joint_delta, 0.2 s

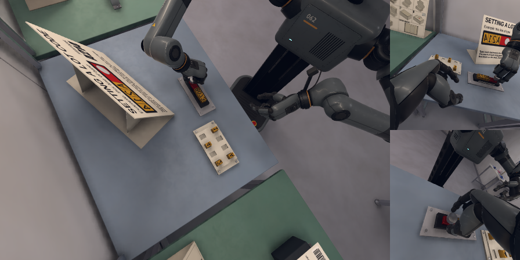R joints 93 76 -108 73 -38 95 49, 512 -301 64, 1 0 -100, -72 70 -1, 20, tips 16 21 124, 26 71 125, 6 44 75, -13 40 66. L joints 62 65 -50 122 -110 51 -88, 467 -44 121, -11 -72 -68, -99 1 15, 17, tips 16 -23 123, 26 -70 125, 6 -44 75, -13 -40 66. Torso joints 553. Base. Camera 879 -118 715, -29 -8 -95, -58 80 11

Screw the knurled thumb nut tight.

R508455505468446569387500t500500500i500500500m500500500r500500500 L499501500499501499498501t500500500i500500500m500500500r500500500
